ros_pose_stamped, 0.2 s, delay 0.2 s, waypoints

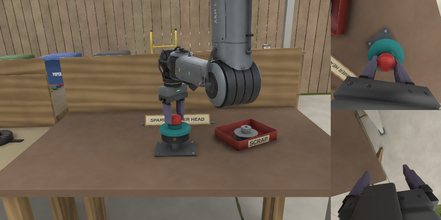R 316 -232 129, 0 0 -100, 0 -100 0, 94. L 311 422 125, 1 0 -100, -81 59 0, 47. Base. Camera -546 221 467, 91 25 -33, 24 -97 -5
right_pose: {position: {x: 0.3164, y: -0.2320, z: 0.1294}, orientation: {x: -1.000, y: 0.000, z: -0.001, w: 0.000}}
right_gripper: {position: 0.0940}
left_pose: {position: {x: 0.3105, y: 0.4220, z: 0.1252}, orientation: {x: -0.453, y: 0.892, z: 0.000, w: 0.004}}
left_gripper: {position: 0.0468}
base: {forward: 0.0000, left: 0.0000, turn_left: 0.000}

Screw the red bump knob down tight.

right_pose: {position: {x: 0.3154, y: -0.2327, z: 0.1295}, orientation: {x: -1.000, y: 0.000, z: 0.000, w: 0.000}}
left_pose: {position: {x: 0.3086, y: 0.4201, z: 0.1252}, orientation: {x: -0.043, y: 0.999, z: 0.000, w: 0.000}}
left_gripper: {position: 0.0371}
base: {forward: -0.0002, left: 0.0001, turn_left: 0.000}
